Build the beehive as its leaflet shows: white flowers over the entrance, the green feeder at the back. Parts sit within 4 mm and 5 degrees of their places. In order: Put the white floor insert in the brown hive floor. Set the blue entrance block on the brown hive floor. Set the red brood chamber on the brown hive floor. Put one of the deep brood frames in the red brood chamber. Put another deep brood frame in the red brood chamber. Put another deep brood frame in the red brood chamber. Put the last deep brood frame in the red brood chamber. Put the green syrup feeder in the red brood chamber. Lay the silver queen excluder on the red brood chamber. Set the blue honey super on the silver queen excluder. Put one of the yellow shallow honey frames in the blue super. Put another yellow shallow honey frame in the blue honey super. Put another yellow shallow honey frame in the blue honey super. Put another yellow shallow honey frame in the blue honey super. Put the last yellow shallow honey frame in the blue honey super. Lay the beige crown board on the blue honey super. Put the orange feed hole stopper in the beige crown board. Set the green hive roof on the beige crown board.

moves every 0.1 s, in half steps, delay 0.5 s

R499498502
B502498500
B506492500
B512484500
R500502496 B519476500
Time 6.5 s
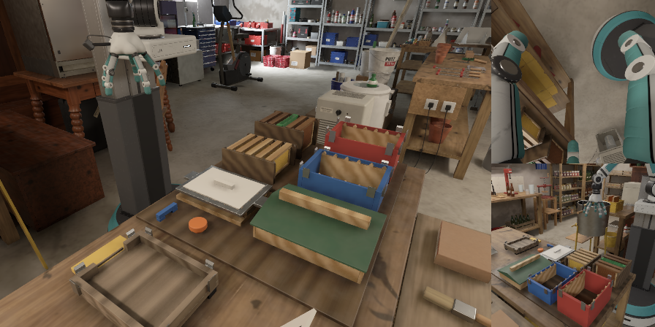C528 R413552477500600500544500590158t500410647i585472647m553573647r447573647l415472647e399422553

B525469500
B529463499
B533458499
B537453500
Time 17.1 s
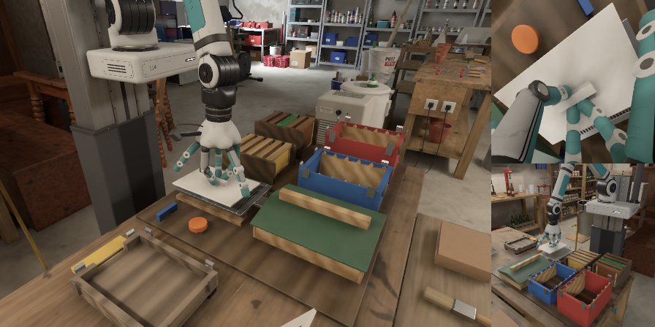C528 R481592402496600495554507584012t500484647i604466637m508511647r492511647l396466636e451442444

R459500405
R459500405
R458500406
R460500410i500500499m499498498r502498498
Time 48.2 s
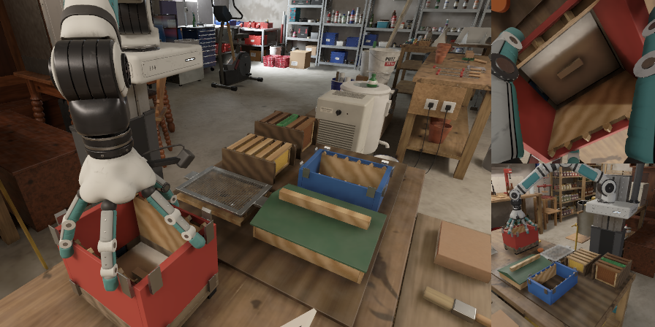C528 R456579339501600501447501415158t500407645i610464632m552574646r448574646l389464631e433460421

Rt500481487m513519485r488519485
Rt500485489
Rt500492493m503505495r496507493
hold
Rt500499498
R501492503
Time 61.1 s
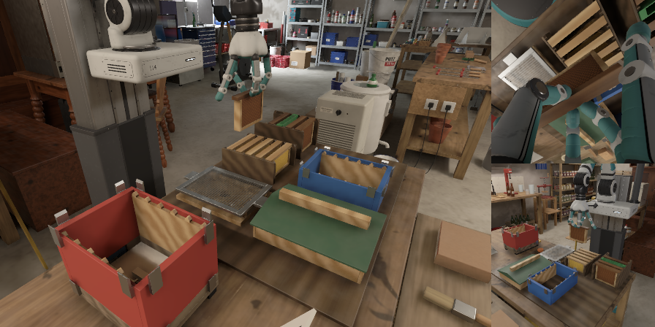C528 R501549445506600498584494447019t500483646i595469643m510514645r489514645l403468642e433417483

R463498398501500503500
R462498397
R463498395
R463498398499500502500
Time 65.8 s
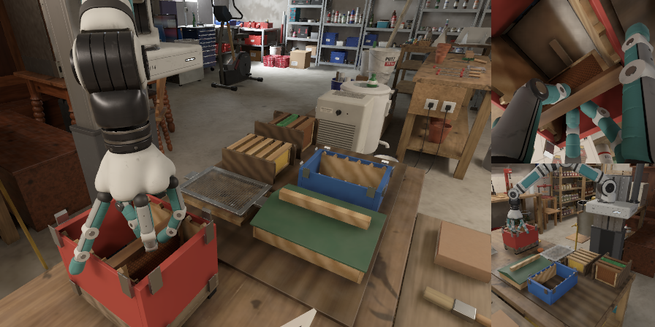C528 R464577337505600496585493447021t500481647i594470644m511515645r489515645l402468641e436460422

R500494504i510496492r500501501
R500480504i511496491m500501500
R500462504i508497493l490497491
R503446514i506498494
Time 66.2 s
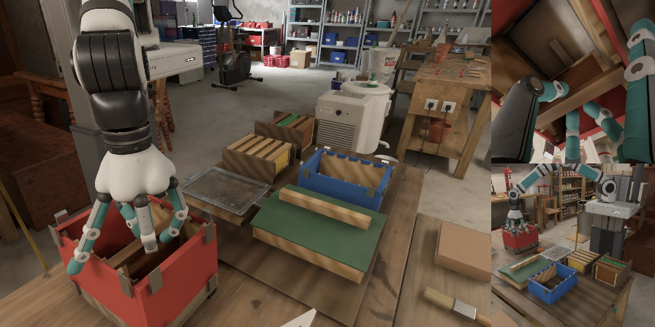C528 R464577337505600496585493447033t500475646i601467639m515519646r485520646l399467639e436460422

R511442531t500502500m499499500r501499500l492498493
R523460560
R534486588t500504498i501500500m498498499r502497499l498499498
R539502601501500498500t500502500i501500500m499500500r501499500l498499498
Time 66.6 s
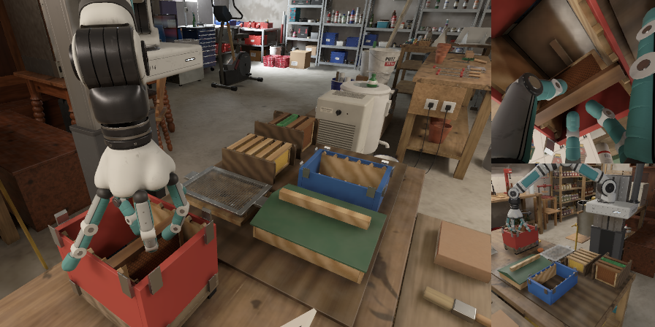C528 R464575337505600496585493447035t500474647i608465633m515520646r485521646l396466637e436459422

R539506601t500501500l498499498
R538506600t500504499i498501502m498497499r502498499l499500499
R538506600500500500500t500501500i499500500m500500501r500499500l498499498
R538506600m501500500
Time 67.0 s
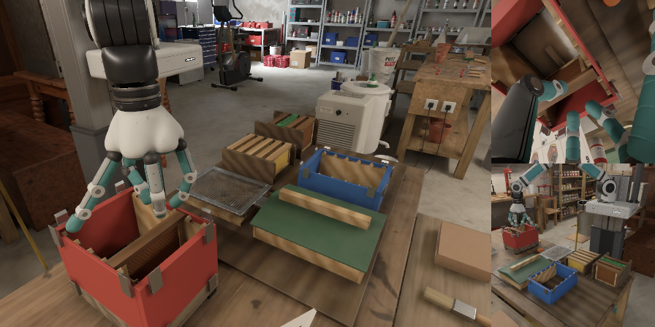C528 R468566346505600495585493447033t500476647i612463629m515520646r485520647l389464631e436449429

R538506600501500498500t500503499i501500499m499498499r502497499l499500499
R539506599t500499500i504499497m500499500r500500501l498500498
R539506599t500501500m499499500r501499500l499500499
R538508600t500504499i502499498m498497499r502498499l501500500
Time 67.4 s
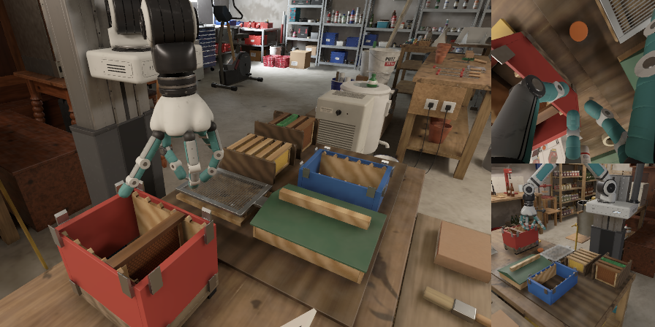C528 R477567368506600495585493447028t500479646i611464631m513519646r487518646l389464631e439439440

R538508600t500507497i496501504m496495497r504495497l504501503
R537506598499500497500t500498501i501500499m500500501r500501501l496499496
R537506598l498499498
R536506599i504499496r498503502l495498496
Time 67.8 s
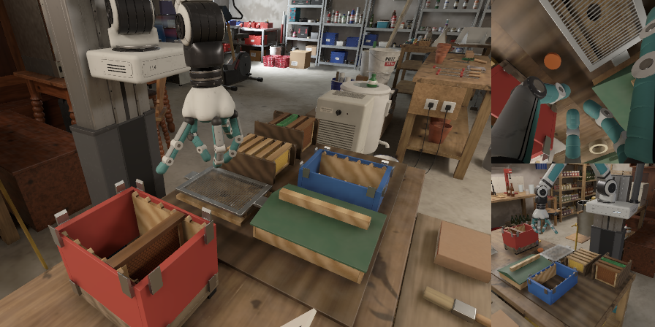C528 R486569393506600495584492447027t500480646i611464631m513518646r487517646l389464631e443431453

R539506599
R539508599l496499497
R537508598l496499496
R537506598
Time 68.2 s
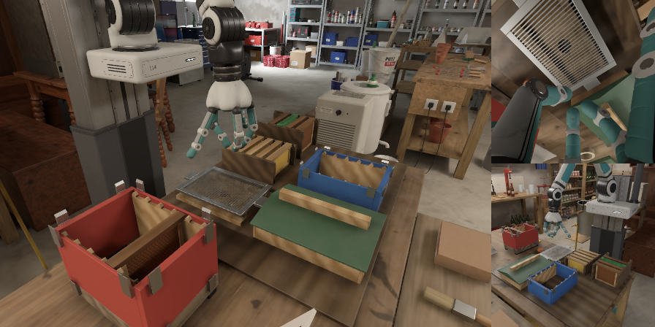C528 R494571412507600494584491447021t500482645i609465632m511515645r489515645l393465635e446428460

R537506598l497499497
R537508598501500498500
R537508598
R537506598
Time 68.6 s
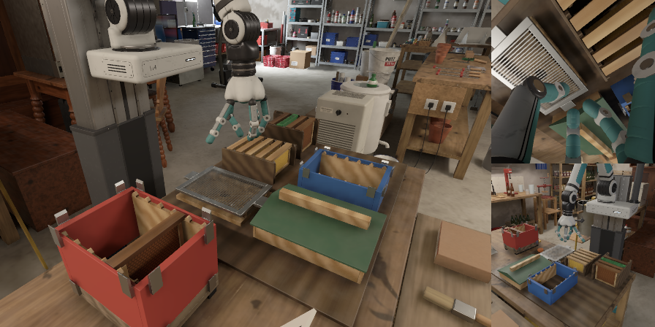C528 R502573434507600494584491447026t500479647i610465632m512517647r488517647l389464631e450426469

R537506598
R537508598502498497500
R537508598
R535506597501500498500
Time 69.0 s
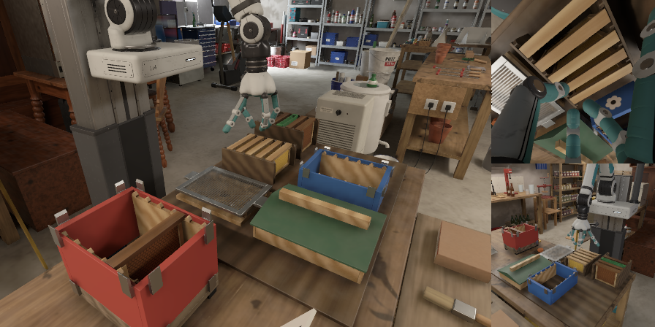C528 R511575456507600494584491447026t500479647i610464632m512517647r488517647l389464631e455426478

R536506595
R536506592
R531506584
R522504562
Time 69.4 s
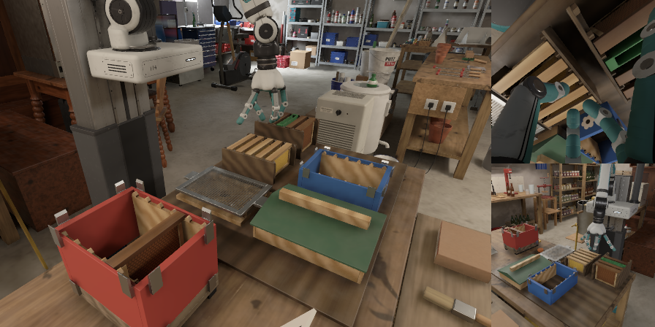C528 R519577478508599494584490447026t500479647i610464632m512517647r488517647l389464631e460428488

R514500540
R505498518
R500498504
hold
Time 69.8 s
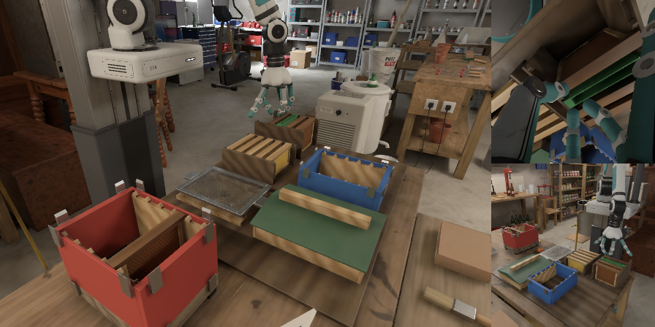C528 R527578499508599493584490447026t500479647i610464632m512517647r488517647l389464631e465431498

hold
hold
R497498498
R496500495
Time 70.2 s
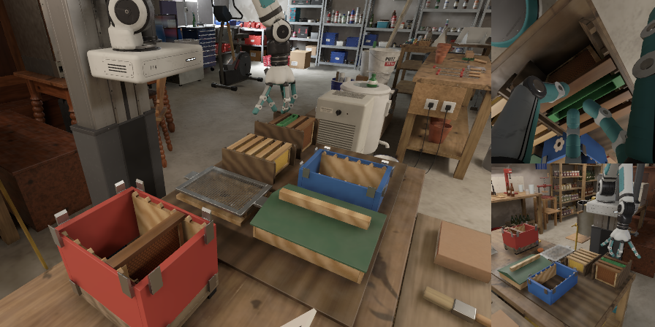C528 R530579507508599494584490447026t500479647i610464632m512517647r488517647l389464631e467433503

hold
R495498497
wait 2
R498512499
R500524500501500498500
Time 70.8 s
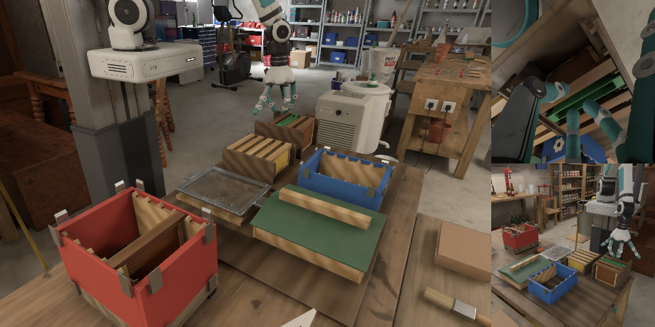C528 R530579507508599494584490447026t500479647i610464632m512517647r488517647l389464631e467433503

R500524500
R498518499
R497514498
R497512498
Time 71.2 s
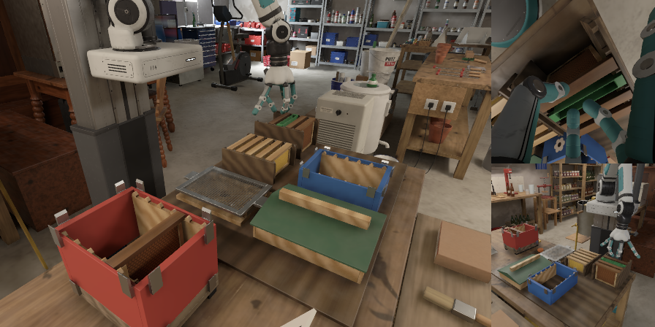C528 R530579506508599494584490447026t500479647i610464632m512517647r488517647l389464631e468433503

R498512499
R498514499
R498510499
Rt500502500i503499497l499500499
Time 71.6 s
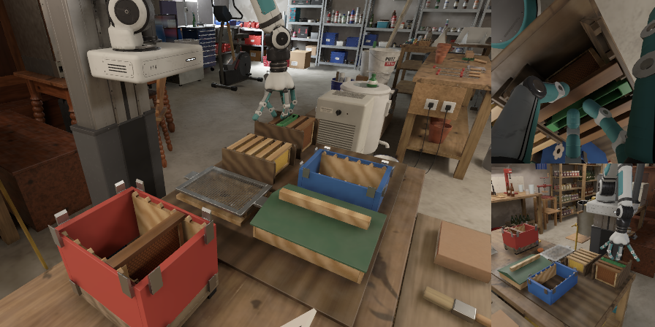C528 R530584507509599494584490447026t500479647i610464632m512517647r488517647l389464630e471435503

Rt500505500
Rt500505500m501503501
Rt500501499m500502501r500502501l498499498
Rt500504497i501499499m498499499r502499499l499499498
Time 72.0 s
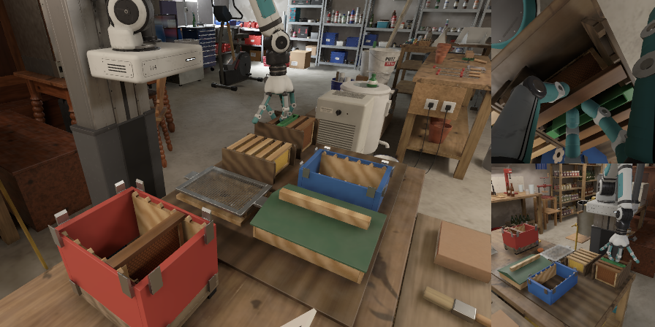C528 R530587507509599494584489447023t500479647i610464632m512514645r488514645l389464630e472437503

Rt500508495i498500501m496496498r504496498l502500501
Rt500511495i495501504m495494497r505494497l505502504
Rt500510495i493502506m495495497r505495497l506502505
Ri494502505l504502503
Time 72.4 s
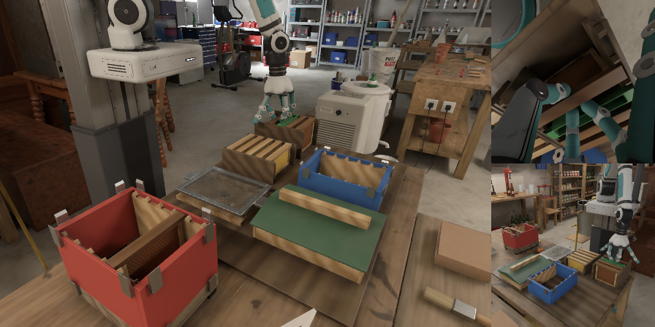C528 R530587507509599494584489447021t500481647i611464631m512515645r488515645l390464632e472437503

Ri494502505l502501502
Ri495502504
R499500497i496502503
R499492497
R498480499
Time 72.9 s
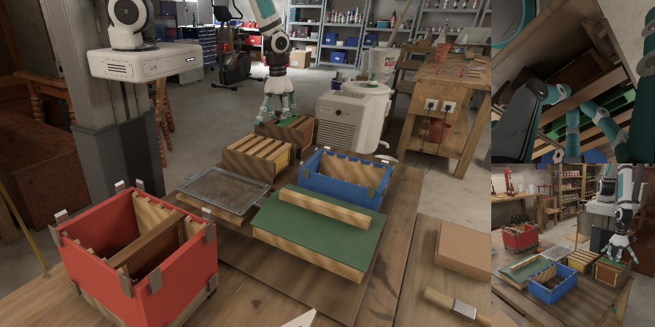C528 R530587507509599494584489447019t500482646i607465634m510513645r489513645l397466638e473437503

R498460499t500510495i499500501m497494498r502494498l501500501
R496444500
R496434500m498493497r502493497
R498430499i500500499
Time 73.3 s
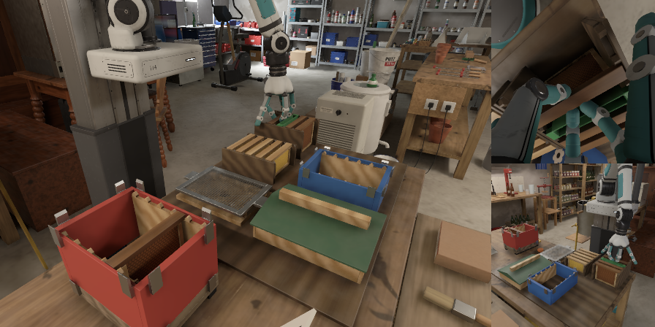C528 R530587507509599494584489447018t500482646i601467639m510513645r490513645l400468640e473437503

R500428500
R498428499
R494422491
R490420479m499493497r501493497
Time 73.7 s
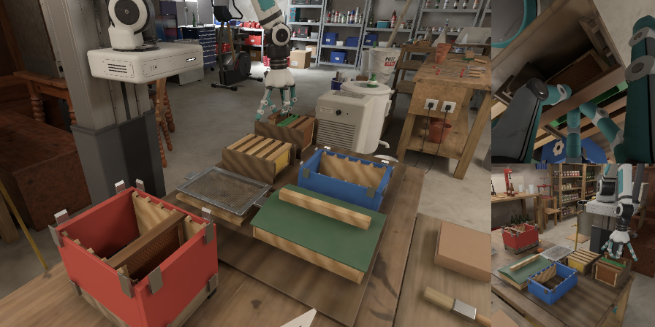C528 R530580506509599495584489447018t500482646i599468640m509514645r491514645l400468640e467433503

R477436452
R463458424501500503500
R455478407
R453492403501500503500
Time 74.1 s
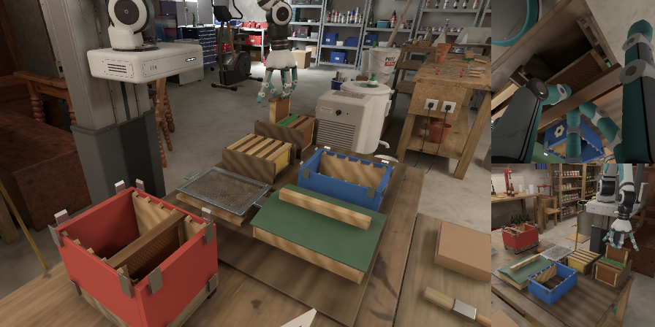C528 R530564507509599495584489447018t500482646i596469643m509514645r491514645l402468641e457426501

R453496403m500492497r501493497
R456496402501500503500
R454498401
R454498401
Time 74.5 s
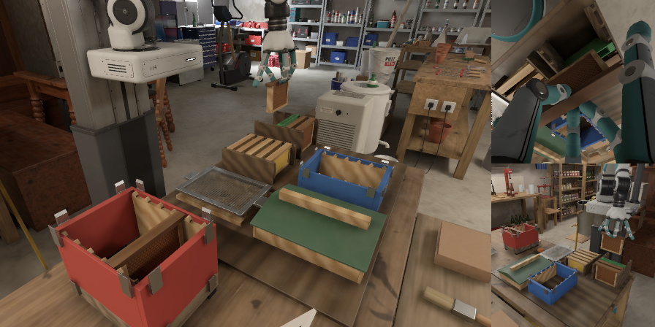C528 R525550494508600495584490447018t500482646i595469643m509513645r490513645l402468641e443419495

R453496403499500502500
R453496403501500503500
R454498401r500493497
R454498401
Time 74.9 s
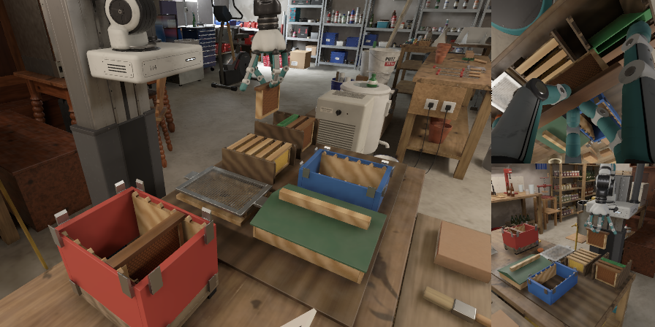C528 R516550475507600496584492447018t500482646i595469643m510513645r490513645l402468641e439418491

R454498401499500502500
R454498401500500504500
R454496401
R454496401
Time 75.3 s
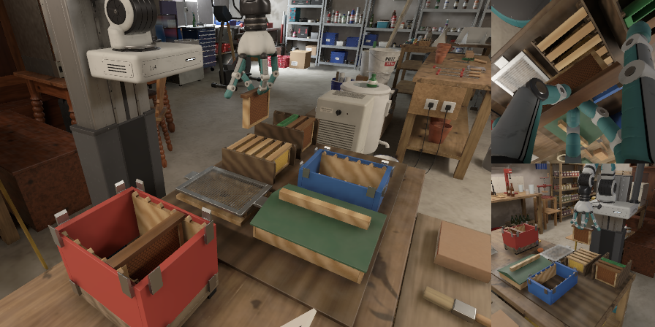C528 R506549451506600498585494447018t500482646i595469643m510513645r491513645l402468641e435417484

R454496401499500502500m501493497r499493497
R454498401501500503500
R454498401
R456498402
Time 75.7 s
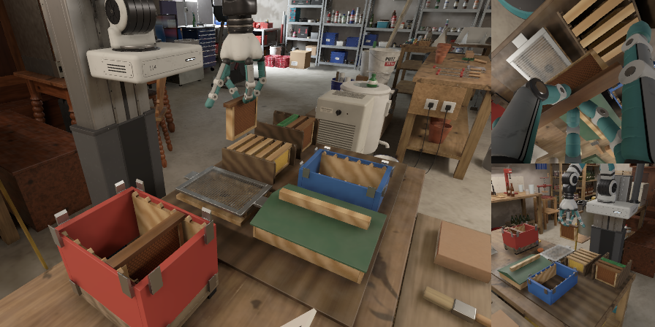C528 R497549432505600498585495447018t500482646i595469643m510513645r490513645l402468641e435418479

R456496402499500502500
R453496403500500504500
R453498403
R455498404
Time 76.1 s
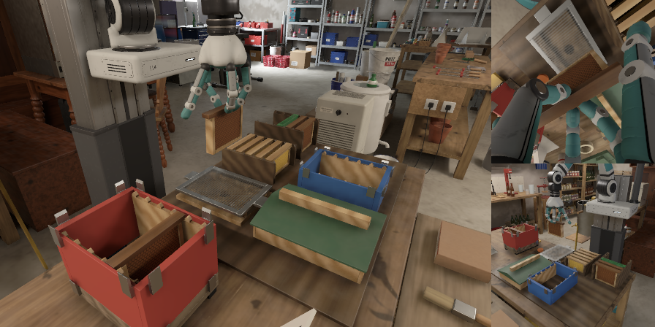C528 R488549410504600499585497447018t500482647i595469643m510513645r490513645l402468641e435421470

R455498404501500503500
R455498404t500511494r498493498
R455502404
R455502407499500502500
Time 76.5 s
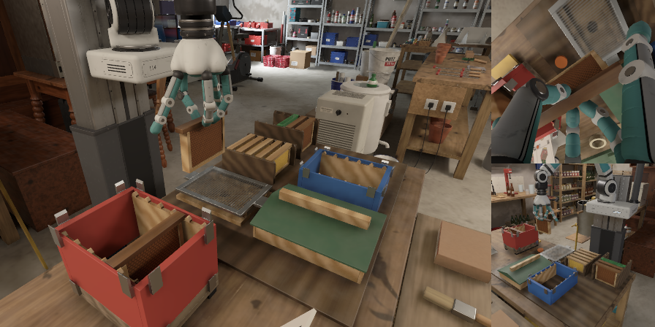C528 R478548388502600500585498447018t500482647i595469643m510513645r490513645l402468641e435425459

R458502411
R462502418499502502500
R470502440
R479500463499500502500
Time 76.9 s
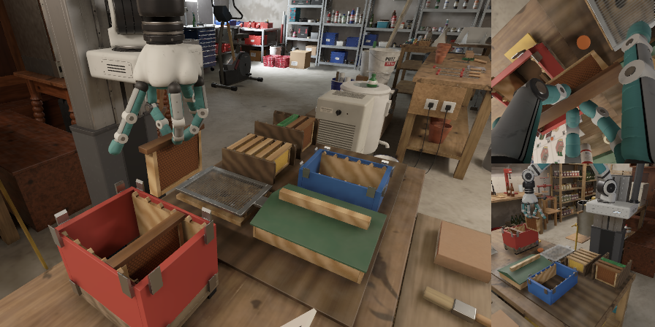C528 R469548366501600501585500447018t500481647i595469643m510513645r490513645l402468641e434432446

R491498485
Rm502493498
hold
R499496502
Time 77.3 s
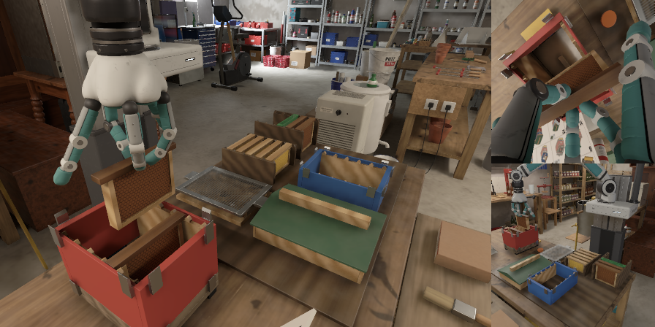C528 R460549346500600501585501447018t500481647i595469643m510513645r490513645l402468641e433443433

hold
R498500503498500499500
R498510506494500494500
R498520511492500490500
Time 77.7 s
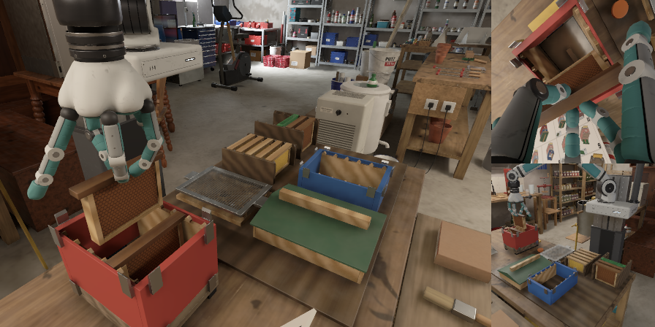C528 R457550340499600501585502447018t500481647i595469643m510513645r490513645l402468641e432447430

R497532508495500492500
R498542503
R501550503
R501552503
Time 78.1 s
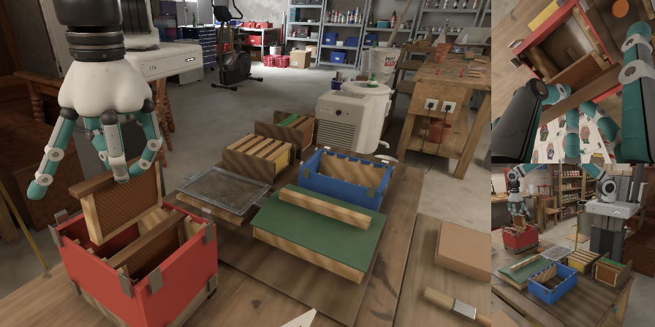C528 R457550340499600501585501447018t500481647i595469643m510513645r490513645l402468641e432446430

R500552504
R498552503
R498542503
R499528502
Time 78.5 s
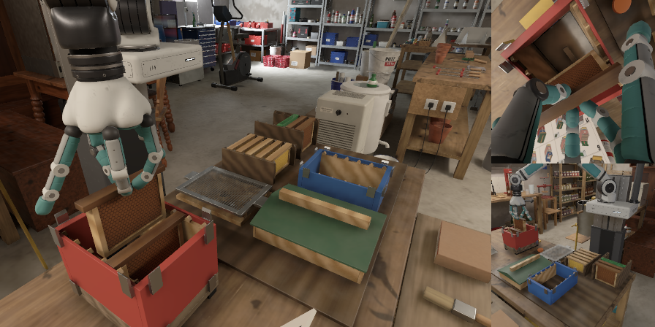C528 R457557341504600498585495447018t500481647i595469643m510513645r490513645l402468641e431447429

R501520503
R500516504
R498512503m503492497r497493498
R498510503
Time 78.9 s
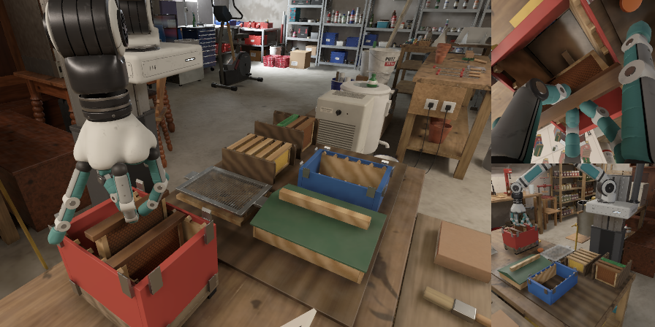C528 R457570341504600498585495447018t500481647i595469643m510513645r490513645l402468641e432452426

R499506502
hold
hold
R498500503t500509496i504499498m501496499r499496499
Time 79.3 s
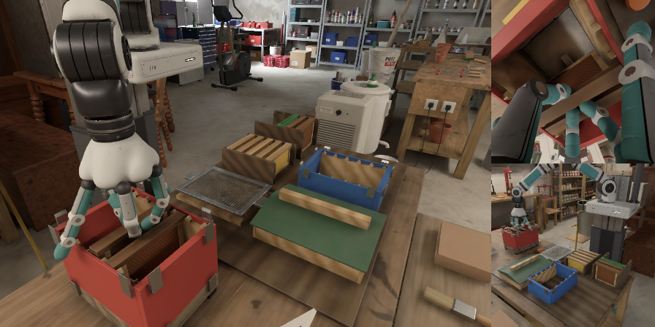C528 R457575341504600498585495447018t500481647i595469643m510513645r490513645l402468641e433455424

R497500505t500503499i501500499m501498500r499499500l499500500
Rt500499500i499500500m501500500r499500500
R497500505i499500501m501500500r499500500
R497496505t500499500m501501500r499501500
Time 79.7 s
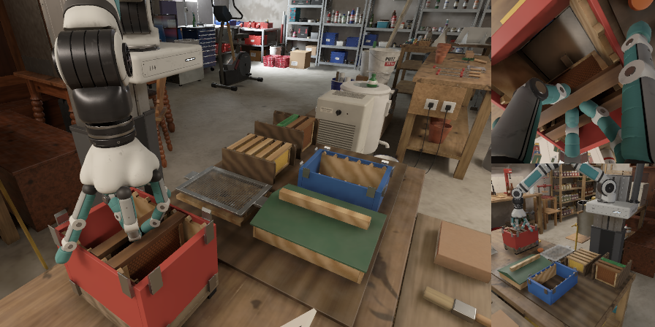C528 R457577341504600497585495447018t500481647i595469643m510512644r490512645l402468641e433456423

R497490505t500499500m502501500r498501500l501500501
R497476505t500496499i502499499m503503500r497503500l498499499
R500460507t500495500i507498495m505506501r495506501l494498496
R511448524i509497494m504507501r496506501l490497492
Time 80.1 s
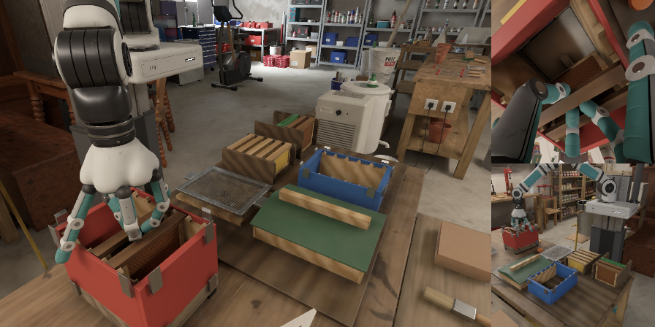C528 R457577341504600497585495447019t500479647i595469643m510513645r490513645l402468641e433455424

R527448546t500502500i515495488m500502502r500502502l487496489
R544468569t500504498i513496489m498499500r502499500l490497491
R555494585t500502500i510497491m500501501r500501501
R559506593502500501500t500501500m499499500r501499500
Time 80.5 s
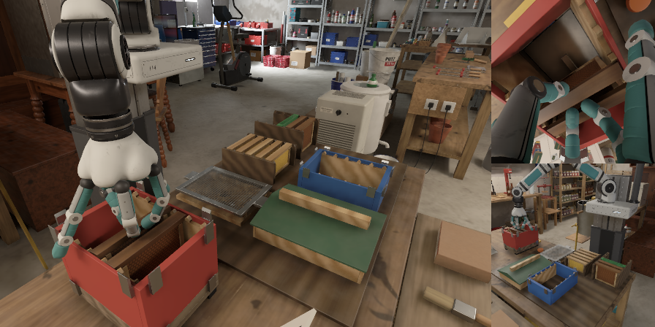C528 R457574342504600498585495447025t500477647i597468642m512515645r488515645l401468640e432454424

R558506595t500502499i501500499m499498499r502498499
R558506595t500501500i501500499m500499500r501499500
R556508593502500501500t500502499m499499499r501499499
R557508592t500505498i497501503m498497498r502497498l498499498
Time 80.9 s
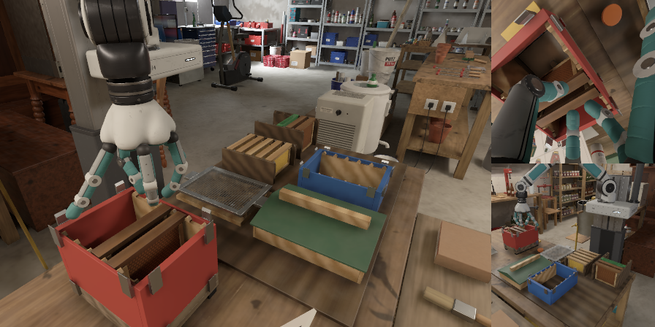C528 R464566353504600497585495447029t500478646i610464632m513518646r486518646l391465633e434445432

R559506593t500499501i501499500m500500501r500500501l496498496
R559506593t500500501m499500500r500499500
R557506592502500501500t500502499i497501502m499498499r502498499l498499498
R557508592t500499501i500500499m500500501r500501501l496499496
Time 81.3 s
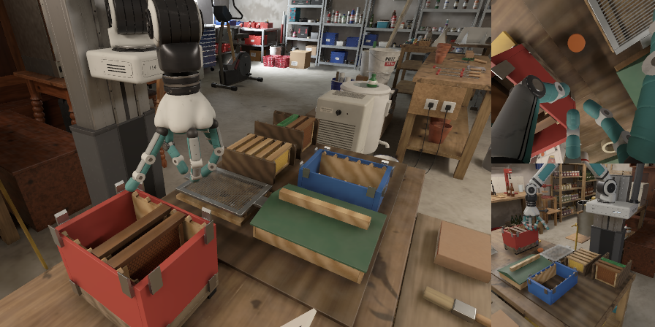C528 R477568374503600498585496447027t500479646i612464630m513518646r487517646l392465633e439438442

R557508592r499501501
R557508592i502499498l496499496
R557506592503500499500i505499496l497499498
R557506592t500499500
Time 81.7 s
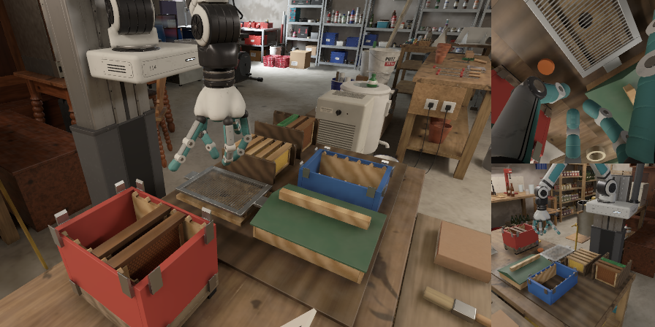C528 R490570394502600498585497447025t500480646i612463630m512517646r488517646l391464632e445434451

R557508592502500501500i504499496l496499496
R557508592i503499497
R557508592i503499497l498500498
R559506590503500499500
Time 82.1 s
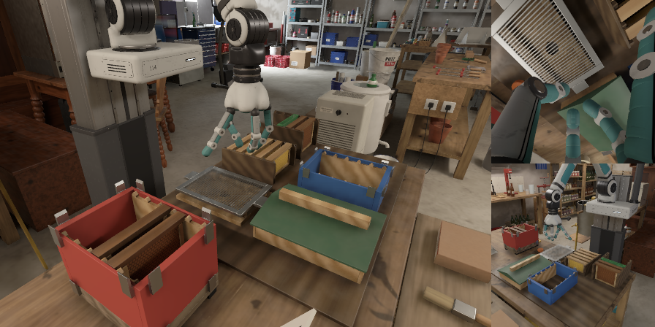C528 R503572414501600498585498447026t500479647i608465634m513517647r488517646l391464633e452432459

R559506590
R556508591
R556508591
R557506589502500501500
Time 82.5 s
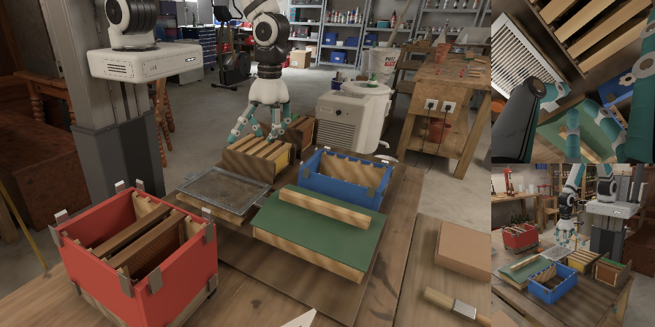C528 R516574435500600499585499447026t500478647i610465632m513517647r487517647l387463629e459432468

R557506589
R557508589503500499500
R557508589
R553506587503500499500
